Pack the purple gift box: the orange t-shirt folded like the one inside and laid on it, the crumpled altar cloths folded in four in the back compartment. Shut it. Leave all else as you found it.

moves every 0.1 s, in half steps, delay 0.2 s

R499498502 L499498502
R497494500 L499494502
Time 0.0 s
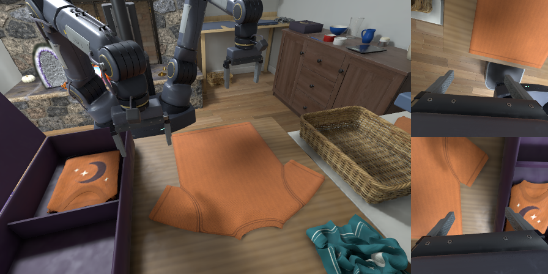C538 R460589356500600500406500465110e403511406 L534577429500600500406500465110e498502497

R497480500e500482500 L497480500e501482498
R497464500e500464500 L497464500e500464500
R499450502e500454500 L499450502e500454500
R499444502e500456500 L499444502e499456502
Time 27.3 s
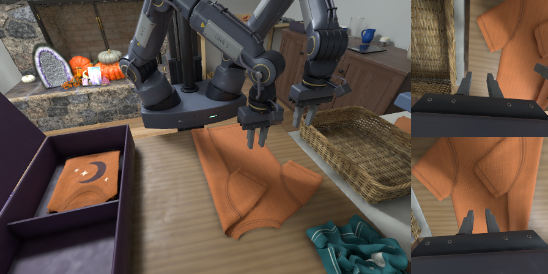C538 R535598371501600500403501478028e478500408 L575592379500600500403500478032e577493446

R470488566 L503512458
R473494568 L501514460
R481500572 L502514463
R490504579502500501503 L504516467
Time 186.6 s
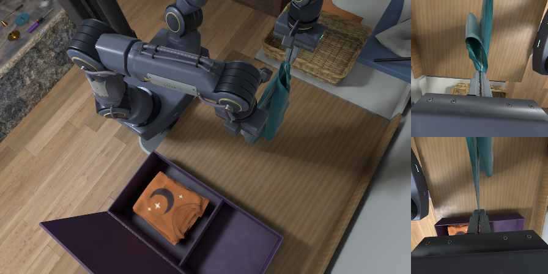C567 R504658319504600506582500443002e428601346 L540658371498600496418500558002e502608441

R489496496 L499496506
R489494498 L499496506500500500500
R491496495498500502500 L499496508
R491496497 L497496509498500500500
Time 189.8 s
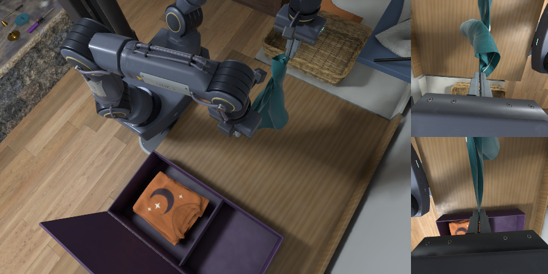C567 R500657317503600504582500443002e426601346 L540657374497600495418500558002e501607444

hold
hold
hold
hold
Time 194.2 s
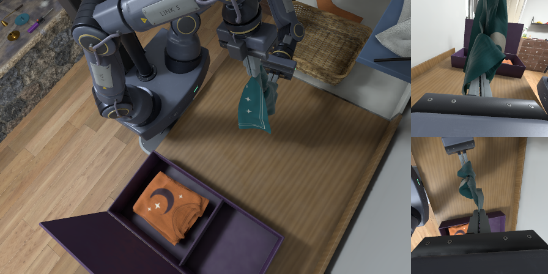C567 R512629342517598488580480444002e429600358 L525687361458513410409500542002e523634472

L495498497
hold
hold
L498500500
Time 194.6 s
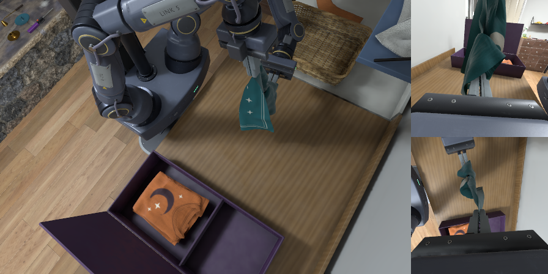C567 R511629342517598488580480444002e429600358 L524687360458513410409500542002e523634472

hold
hold
L498498500500500500510
hold
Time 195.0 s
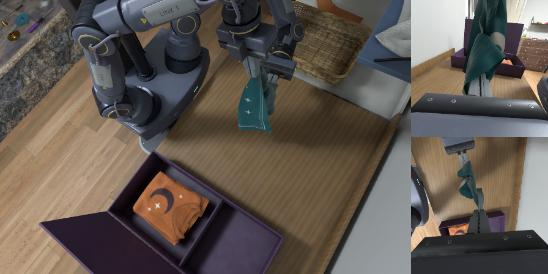C567 R511629342517598488580480444002e429600358 L524687360458513410409500542002e523634472

L498500502
L499502504500500500519
L501502506
L501502506500500498510
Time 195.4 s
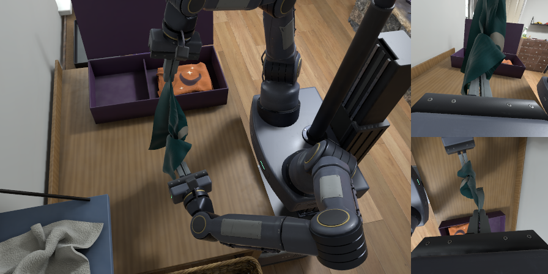C555 R482652397480598495405480478002e550623448 L488710375461513591592500539013e571658301

L505504494
L508504491498500499500
L511506483
L514508476
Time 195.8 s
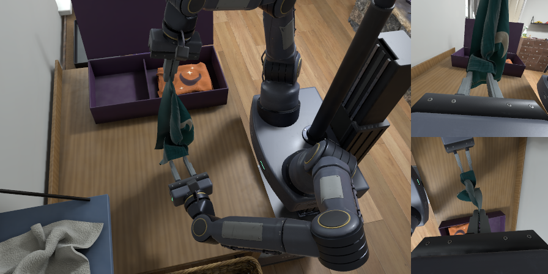C555 R482652397480598495405480478002e550623448 L488711373461513591592501539030e572658301

L520510465
L523510455
L526512449
L527512450
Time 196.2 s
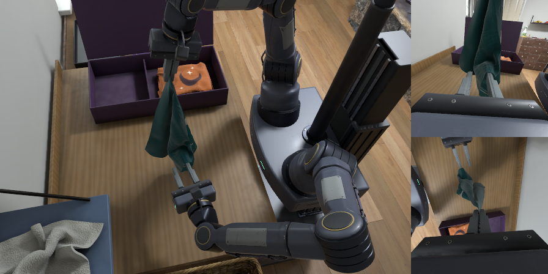C555 R482652397480598495405480478002e550623448 L491713367461514591592500539030e576658300

L525510456
L523508462
L513504477
hold
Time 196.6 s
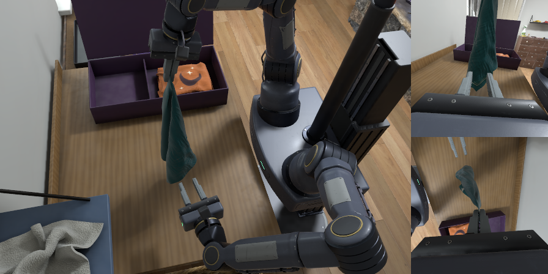C555 R482652397480598495405480478002e550623448 L496716356461514591592500539030e580658298

hold
hold
hold
hold
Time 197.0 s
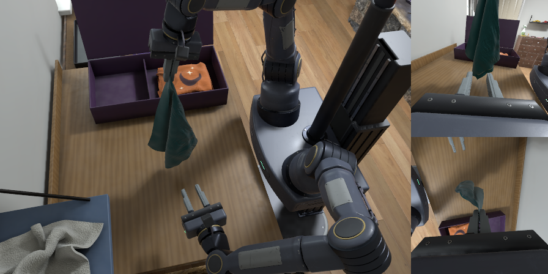C555 R482652397480598495405480478002e550623448 L497716354461514591592500539030e581658298

hold
hold
hold
hold
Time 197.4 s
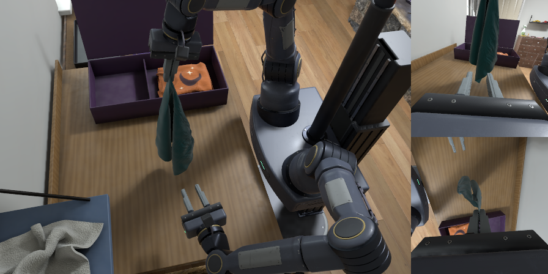C555 R482652397480598495405480478002e550623448 L497716354461514591592500539030e581658298

hold
hold
hold
hold
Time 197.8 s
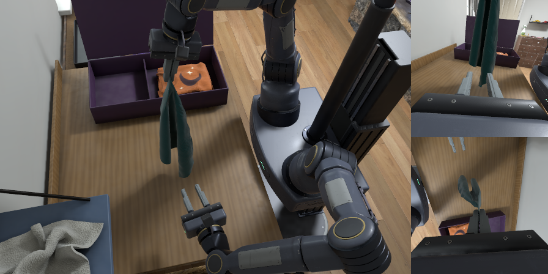C555 R482652397480598495405480478002e550623448 L497716354461514591592500539030e581658298

hold
hold
hold
hold
